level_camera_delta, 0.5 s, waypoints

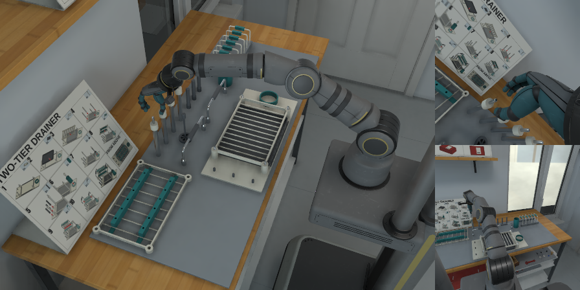R -191 926 987, 1 100 0, -92 1 39, 36, tips 13 15 104, 20 63 105, 5 64 105. Base. Camera 1141, 0 74 67, 100 0 0

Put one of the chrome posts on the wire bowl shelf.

R495564498499497501499t500500500i500500500m500499500
